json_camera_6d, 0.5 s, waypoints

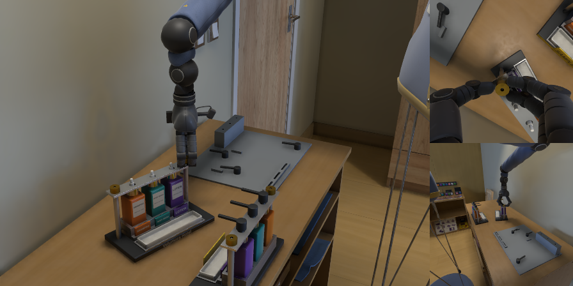R -83 51 1460, -1 90 43, 12 43 -90, 21, tips 0 -24 159, 15 19 160, -15 19 160. Base. Camera 841, 1 -90 -43
{"arm": {"position": [-0.083, 0.051, 1.460], "rotation": [0.993, -0.045, 0.109, 0.118, 0.425, -0.897], "gripper": 0.021, "thumb": [0.000, -0.024, 0.159], "index": [0.015, 0.019, 0.160], "middle": [-0.015, 0.019, 0.160]}, "base": [0.000, 0.000, 0.000]}

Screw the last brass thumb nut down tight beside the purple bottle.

{"arm": {"position": [-0.085, 0.051, 1.458], "rotation": [0.473, -0.378, 0.795, 0.881, 0.211, -0.424], "gripper": 0.022, "thumb": [0.000, -0.023, 0.159], "index": [0.015, 0.021, 0.160], "middle": [-0.015, 0.020, 0.160]}, "base": [0.000, 0.000, 0.000]}
